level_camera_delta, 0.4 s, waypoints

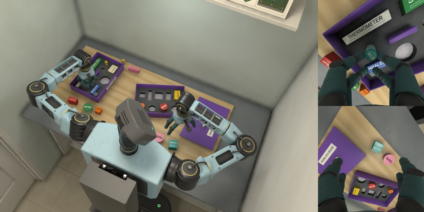R 150 1356 699, 0 100 0, -95 0 -33, 112, tips 19 -66 131, 19 66 131, -19 66 131, -19 -66 131. L -346 1471 1023, -1 100 0, 85 1 53, 19, tips 18 17 131, 19 -18 131, -19 -13 130, -19 11 129. Base. Camera 1555, 3 86 51, 100 -3 0

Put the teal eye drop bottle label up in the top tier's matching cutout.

R500500500 L499521500500500500484t500492498i500514496m500506498r500494497 B500500500
